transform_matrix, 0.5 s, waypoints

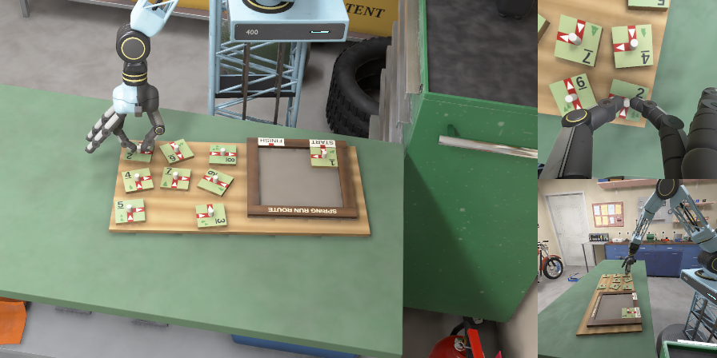R 562 -386 49, 27 -2 -96, 5 -100 3, 9, tips 0 -18 175, 30 120 161, 0 14 177, -30 121 160. Base. Camera 1871 -282 1320, -67 13 -73, 11 99 7
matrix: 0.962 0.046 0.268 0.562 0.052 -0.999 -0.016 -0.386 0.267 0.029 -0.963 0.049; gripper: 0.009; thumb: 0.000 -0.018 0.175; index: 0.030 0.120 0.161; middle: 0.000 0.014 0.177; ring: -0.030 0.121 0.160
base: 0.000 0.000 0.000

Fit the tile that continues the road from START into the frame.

matrix: 0.963 0.023 0.268 0.562 0.030 -0.999 -0.022 -0.380 0.267 0.030 -0.963 0.071; gripper: 0.000; thumb: 0.000 -0.014 0.174; index: 0.030 0.109 0.169; middle: 0.000 0.007 0.175; ring: -0.030 0.106 0.170
